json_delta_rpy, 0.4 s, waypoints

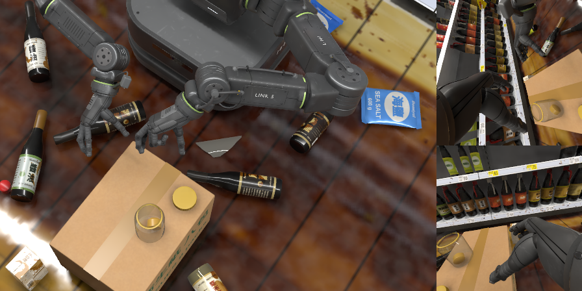R 576 65 354, 29 69 -67, 92 -39 0, 81, tips 13 -10 103, 18 89 104, 4 90 105, -10 90 102, -23 87 86. L 549 208 471, 49 31 -82, -54 84 0, 75, tips 13 5 105, 20 -83 106, 5 -83 105, -9 -34 55, -18 -33 50. Camera 1014 554 1846, -36 -17 -92, -57 82 8

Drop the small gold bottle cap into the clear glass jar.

{"right": {"position": {"x": -0.1, "y": 0.2, "z": 0.9}, "rotation": {"roll": 0.4, "pitch": -0.1, "yaw": -0.3}, "thumb": {"thumb_x": -0.8, "thumb_y": 0.0, "thumb_z": 0.1}, "index": {"index_x": 0.0, "index_y": 0.0, "index_z": 0.1}, "middle": {"middle_x": 0.0, "middle_y": 0.2, "middle_z": 0.0}, "ring": {"ring_x": 0.1, "ring_y": 0.0, "ring_z": 0.0}, "little": {"little_x": 0.0, "little_y": 0.3, "little_z": 0.1}}, "left": {"position": {"x": -1.8, "y": -0.4, "z": 3.3}, "rotation": {"roll": 0.0, "pitch": 0.2, "yaw": 0.0}, "grip": 0.92, "thumb": {"thumb_x": 0.1, "thumb_y": -0.9, "thumb_z": 0.0}, "index": {"index_x": 0.0, "index_y": -0.2, "index_z": 0.0}, "middle": {"middle_x": -0.1, "middle_y": -0.1, "middle_z": -0.1}, "little": {"little_x": 0.3, "little_y": 0.0, "little_z": -0.6}}}
